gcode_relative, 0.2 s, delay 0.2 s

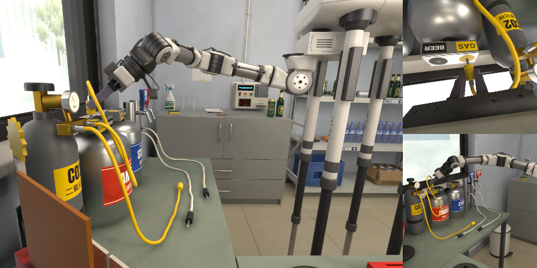R 841 482 328, 66 36 -67, -48 88 0, 20. Base. Camera 465 1021 390, 16 -96 -22, -99 -17 3

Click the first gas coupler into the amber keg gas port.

G91 G1 X0.3 Y-0.1 Z-9.5 A-0.3 B0.5 C0.0 S0.0
